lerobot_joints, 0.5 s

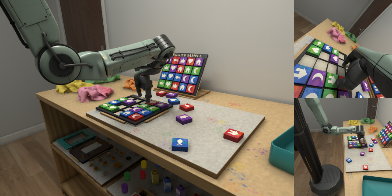R joints 14 10 88 43 -91 -82, 555 36 75, 7 9 -99, 32 94 11, 33, tips 19 20 149, 19 92 150, 8 52 89, -13 48 80. Torso joints 798. Base. Camera -26 -542 348, 68 65 -33, 68 -73 -5
{"j1.pos": 13.8, "j2.pos": 9.9, "j3.pos": 88.3, "j4.pos": 43.1, "j5.pos": -91.0, "j6.pos": -82.3, "grip.pos": 29, "thumb_x.pos": 19.5, "thumb_y.pos": 19.9, "thumb_z.pos": 148.6, "index_x.pos": 19.5, "index_y.pos": 92.4, "index_z.pos": 150.1, "middle_x.pos": 8.1, "middle_y.pos": 52.3, "middle_z.pos": 89.5, "ring_x.pos": -13.1, "ring_y.pos": 48.5, "ring_z.pos": 79.7, "t1.pos": 798.4, "forward.pos": 0.0, "left.pos": 0.0, "turn_left.pos": 0.0}

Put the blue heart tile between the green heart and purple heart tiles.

{"j1.pos": 15.4, "j2.pos": 25.6, "j3.pos": 66.9, "j4.pos": 35.7, "j5.pos": -80.1, "j6.pos": -73.1, "grip.pos": 29, "thumb_x.pos": 19.6, "thumb_y.pos": 19.6, "thumb_z.pos": 148.6, "index_x.pos": 19.5, "index_y.pos": 91.8, "index_z.pos": 150.1, "middle_x.pos": 8.1, "middle_y.pos": 52.4, "middle_z.pos": 89.6, "ring_x.pos": -13.1, "ring_y.pos": 48.5, "ring_z.pos": 79.5, "t1.pos": 798.4, "forward.pos": 0.0, "left.pos": 0.0, "turn_left.pos": 0.0}
